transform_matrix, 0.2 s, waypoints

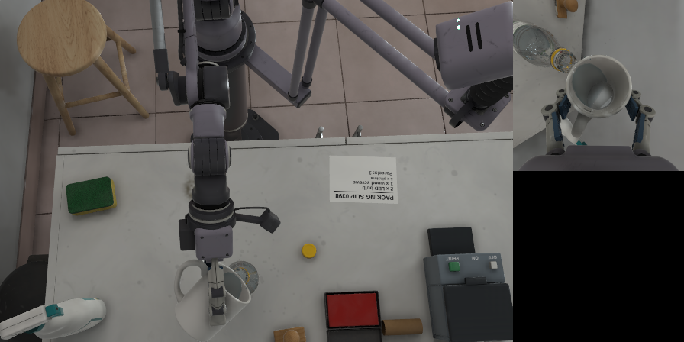R 394 396 1067, 58 52 -63, 33 56 76, 76. Camera 346 442 1820, -19 -18 -97, -68 73 0
matrix: -0.748 0.328 0.577 0.394 0.647 0.556 0.522 0.396 -0.150 0.764 -0.628 1.067; gripper: 0.076

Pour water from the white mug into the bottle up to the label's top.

matrix: -0.744 0.309 0.593 0.393 0.647 0.556 0.522 0.396 -0.169 0.771 -0.614 1.069; gripper: 0.066
